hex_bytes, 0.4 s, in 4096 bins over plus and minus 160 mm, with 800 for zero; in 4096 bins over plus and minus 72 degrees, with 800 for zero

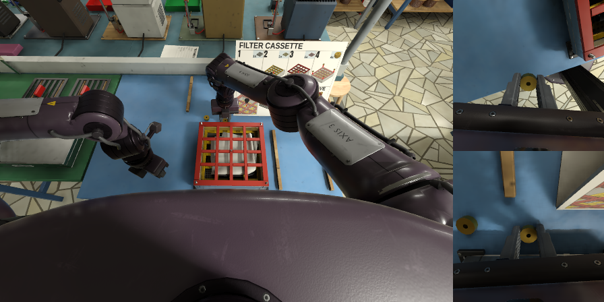R -5 654 461, 0 100 0, 100 0 7, 24. L -225 538 175, 0 100 0, 89 0 -45, 23. Base. Camera 668, 0 91 42, 100 0 0

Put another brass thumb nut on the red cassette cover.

7F58037F2800800800FFF800800800800800800FFF800800800
